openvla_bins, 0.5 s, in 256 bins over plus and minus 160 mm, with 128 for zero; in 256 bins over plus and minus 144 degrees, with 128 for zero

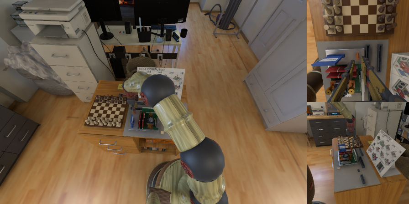R -157 50 984, -1 55 84, 6 -84 55, 22. Camera 964, 0 -55 -84

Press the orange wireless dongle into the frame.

186 99 88 128 128 128 122
